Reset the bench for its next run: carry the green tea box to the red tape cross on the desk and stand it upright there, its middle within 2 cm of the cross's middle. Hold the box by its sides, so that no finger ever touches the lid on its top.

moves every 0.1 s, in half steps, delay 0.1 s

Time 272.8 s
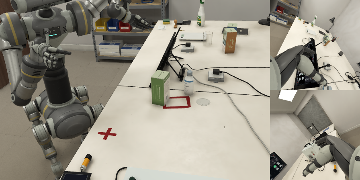C531 R425597489594513469470489405080t513490603i518589604m503590605r489590602l476588586e350663525 L515600592587542473485470406081t513510603i518411604m503411605r489410602l476412586e485551651

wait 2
L502502505499498502500
L504506511497496501500
L506510516497496503500
L509514519496494505500
L511520524494492508500
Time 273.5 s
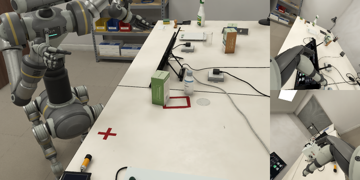C531 R425597489594513469470489405080t513490603i518589604m503590605r489590602l476588586e350663525 L516602594586543475488468406081t513510603i518411604m503411605r489410602l476412586e485552653

L512526529493490510500e504536532
L510532528491490511500e507546535
L509540525491490511500e508550532
L506546522490490513500e508554527
L504552517491492516500e510560528
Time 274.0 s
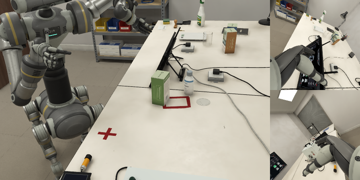C531 R425597489594513469470489405080t513490603i518589604m503590605r489590602l476588586e350663525 L518612602584551479501460408081t513510603i518411604m503411605r489410602l476412586e486565663

L501558507490496518500e511564520
L497562497490498518500e515568511
L491564485490500518500e518568499
L486562472492504518500e521568492
L483558464492508518500e520566483
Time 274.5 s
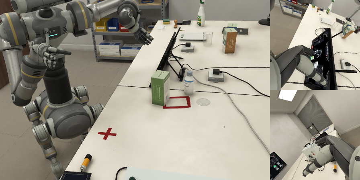C531 R425597489594513469470489405080t513490603i518589604m503590605r489590602l476588586e350663525 L517628600574562475509453412081t513510603i518411604m503411605r489410602l476412586e490583665

L480554455493512517500e522562475
L478548445494514513500e523552466
L474540439495516511500e525544456
L472536438498518510500e524536449
L475526437499520506500e522526444
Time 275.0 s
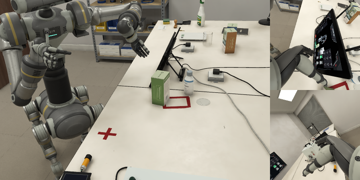C531 R425597489594513469470489405080t513490603i518589604m503590605r489590602l476588586e350663525 L510641585562569463504450413081t513510603i518411604m503411605r489410602l476412586e497596655

L475518437501520503500e522516444
L475514441503520499500e519508445
L479506447502520496500e516500448
L483500454503518497500e514494452
L485498459504516495500e511490455
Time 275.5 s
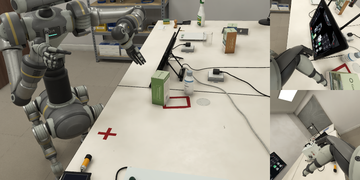C531 R425597489594513469470489405080t513490603i518589604m503590605r489590602l476588586e350663525 L504644571556569454489451413081t513510603i518411604m503411605r489410602l476412586e501598643

L487496464503514493500e508486460
L490494472503512493500e506486466
L495496476504510495500e506486472
L495496481504508495500e504488476
L497496488502506496500e501490483
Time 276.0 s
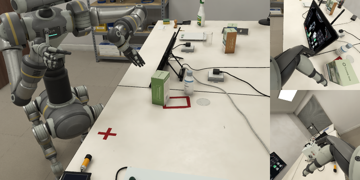C531 R425597489594513469470489405080t513490603i518589604m503590605r489590602l476588586e350663525 L502643562554568450477456413081t513510603i518411604m503411605r489410602l476412586e503595633

L496496494
L499500497501502498500
L501500498
hold
hold
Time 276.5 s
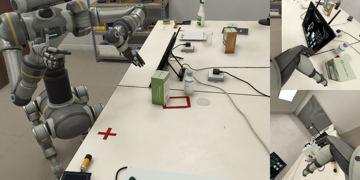C531 R425597489594513469470489405080t513490603i518589604m503590605r489590602l476588586e350663525 L502642561554568450473457414081t513510603i518411604m503411605r489410602l476412586e503594630

L502510490506498492500
L505522478513498484500
L506528472520498478500e503502423
L504528471523498473500e497492410
L504528471523496471500e491478398
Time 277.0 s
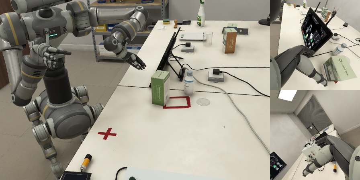C531 R425597489594513469470489405080t513490603i518589604m503590605r489590602l476588586e350663525 L503647557563565458470470409081t513510603i518411604m503411605r489410602l476412586e504594620

L506530472523496471500e482468394
L511532474523496471500e476472398
L511532479523498473500e471482405
L512532483519498476500e471494416
L513528484516498478500e473502432
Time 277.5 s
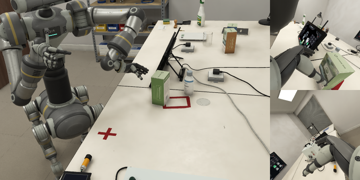C531 R425597489594513469470489405080t513490603i518589604m503590605r489590602l476588586e350663525 L506654551580554472468498405081t513510603i518411604m503411605r489410602l476412586e499589593

L508516491510498487500e482504460
hold
hold
hold
hold
hold
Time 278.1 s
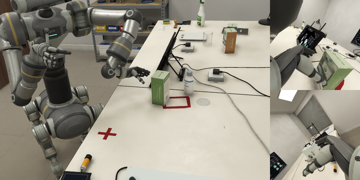C531 R425597489594513469470489405080t513490603i518589604m503590605r489590602l476588586e350663525 L507657549584549476469507405081t513510603i518411604m503411605r489410602l476412586e495589584

L500500500t500501500i500499500
Lt500506498i500493497m500496498r500498499
Lt499513493i500486492m500490494r500493496l500496497
Lt500517489i500482488m500484490r500489493l499492495
Lt499515489i500485488m500484489r500483488l498486488
Lt499509492m500489492l498485486
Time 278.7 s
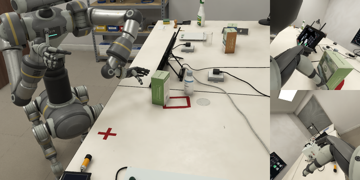C531 R425597489594513469470489405080t513490603i518589604m503590605r489590602l476588586e350663525 L507657549584549476469506405081t512527593i518394595m503395596r489398595l476406581e495589584

Lm500494495r500491493
Ll499495494
hold
L506504496r500499499
L518510493
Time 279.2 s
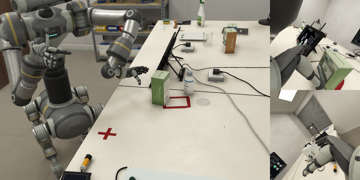C531 R425597489594513469470489405080t513490603i518589604m503590605r489590602l476588586e350663525 L507657549584549476469506405081t511531589i518390590m503389591r489390588l474395570e495589584

L532518486501502498500
L545526480500502496500
L550526476500502496500
L547522477499502497500
L538516482
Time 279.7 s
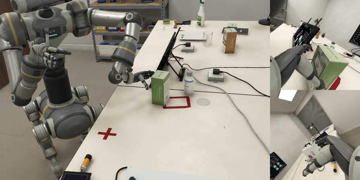C531 R425597489594513469470489405080t513490603i518589604m503590605r489590602l476588586e350663525 L518663544585547475469507405081t511531589i518390590m503389591r489389588l474395570e495592582

L530512487
L519508491
hold
L503500499
Lt502498501i500502501m500502501r500502502l501502502
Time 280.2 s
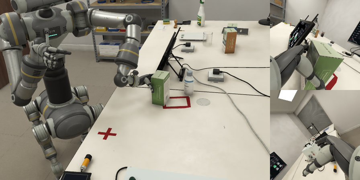C531 R425597489594513469470489405080t513490603i518589604m503590605r489590602l476588586e350663525 L523665541585547475468507405081t511531589i518390590m503389591r489389588l474395570e494594581

Lt502495504i500505504m500505504r500505504l501504505
Lm500505504r500505504
Li500501502m500505504r500505504l501503503
Li500498498m500505504r500505504l501504504
Lt500499502m500505504r500504504l501504504
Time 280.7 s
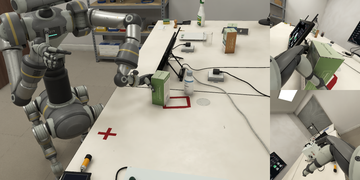C531 R425597489594513469470489405080t513490603i518589604m503590605r489590602l476588586e350663525 L523665542585547475468507405081t513527593i518393593m503395596r489395592l476399575e494594581

Lt500498501i500498498m500505503r500505503
Lt500497502m500505503r500506504l500504504
Lt500497502m500505503r500506504l500504504
Lm500504503r500505503l500505504
Lt500498502m500504503r500505503l500504503
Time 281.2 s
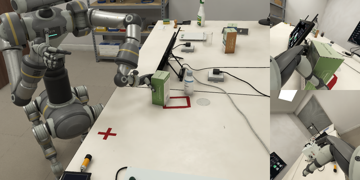C531 R425597489594513469470489405080t513490603i518589604m503590605r489590602l476588586e350663525 L523665541585547475468507405081t513523596i518391590m503404601r489404599l476406582e494594581

Lt500497502m500505503r500506503l500504503
Lt500496502m500505503r500501500l500504503
Lt500495502m500506502r500499499l500505504
Lt500496502m500506501l500505503
Lt500497502m500501500
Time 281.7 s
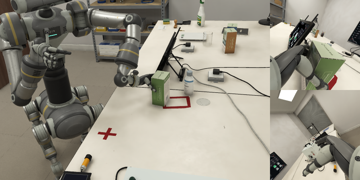C531 R425597489594513469470489405080t513490603i518589604m503590605r489590602l476588586e350663525 L523665542585547475468507405081t513517599i518391590m503410605r489406600l476413586e494594581

Lt500498502
Lt500496501i500503502m500503501l500495497
Lt500488503i500506504m500507501r500501501
Lt501482504i499509505m500510501r500502501
Lt501485503r500503501
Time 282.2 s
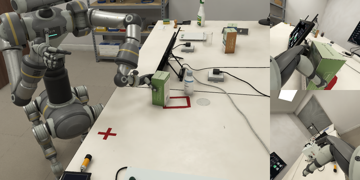C531 R425597489594513469470489405080t513490603i518589604m503590605r489590602l476588586e350663525 L523665541585546475468507405081t512510602i518395593m503411605r489406600l476410584e494594581

Lt501488502i500507503m500512500r500503501l500501501
Lt500492501i500504502m500514500
Lt499492501i500504502m500516500
Li500503502l500501501
Lt500490502r500501500
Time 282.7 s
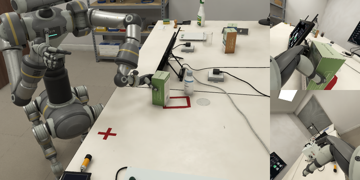C531 R425597489594513469470489405080t513490603i518589604m503590605r489590602l476588586e350663525 L523665542585546475468507405081t513505603i517403597m503413605r489409601l476411585e494594581

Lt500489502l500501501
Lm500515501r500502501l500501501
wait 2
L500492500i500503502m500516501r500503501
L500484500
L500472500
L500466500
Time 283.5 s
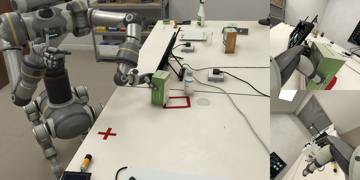C531 R425597489594513469470489405080t513490603i518589604m503590605r489590602l476588586e350663525 L523662541585547475468507405081t512506603i517404599m502414606r489412602l476412586e495592582

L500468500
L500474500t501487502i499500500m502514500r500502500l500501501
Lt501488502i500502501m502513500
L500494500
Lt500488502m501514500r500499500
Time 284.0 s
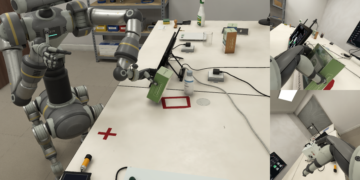C531 R425597489594513469470489405080t513490603i518589604m503590605r489590602l476588586e350663525 L523657541585547475468507405081t513506604i517406600m503414606r489414602l477413587e495588584

hold
L496500498
L488498488500504500500t500489502m501513500r500501500
L476498475500508500500
L460496457500514500500
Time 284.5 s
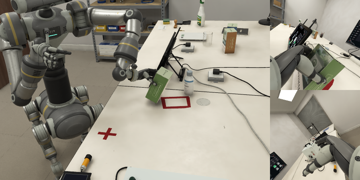C531 R425597489594513469470489405080t513490603i518589604m503590605r489590602l476588586e350663525 L522656540584547473466507406081t513506604i517408600m503414606r489413602l477414587e495588583

L446496444500520500500
L435496433500526500500e468494452
L431496427500532500500t500486503i500506503m501519499r500504501e465492450
L432494425498536499500t500483503l500503502e465492455
L433496428500536500500
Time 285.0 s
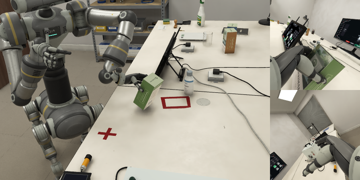C531 R425597489594513469470489405080t513490603i518589604m503590605r489590602l476588586e349663525 L504655520575546452443507418081t513507604i517410602m503415606r489415603l477414587e487587571

L433496428500536500500
L435494429500538500500
L437494429500538500500
L436494431500538500500
L433494428500536500500
